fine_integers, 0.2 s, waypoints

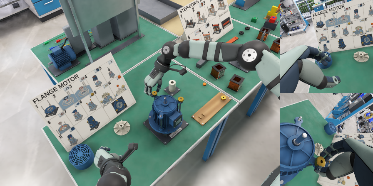R 633 -80 190, 1 -1 -100, 12 99 0, 21, tips 13 22 104, 20 56 106, 5 55 105, -9 34 55. L 504 226 228, 22 -46 -86, -90 -43 0, 38, tips 13 -14 104, 20 -65 106, 5 -65 106, -8 -34 56. Base. Camera 179 297 902, 53 -35 -77, -64 -76 -10
63326,-8013,18973,1810,31245,-68,2120,1296,2191,10445,2027,5602,10557,492,5541,10540,-865,3423,5517,50368,22596,22790,23584,-14831,6453,3833,1275,-1383,10448,1995,-6497,10562,480,-6455,10566,-849,-3357,5550,0,0,0

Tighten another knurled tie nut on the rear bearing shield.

63149,-8019,18980,1636,31284,-71,545,1281,2447,10408,1927,5502,10457,483,5374,10521,-864,3426,5537,50255,22646,22845,23553,-14868,6437,3825,1202,-1325,10450,1900,-6568,10564,477,-6461,10563,-847,-3357,5561,3,-57,2
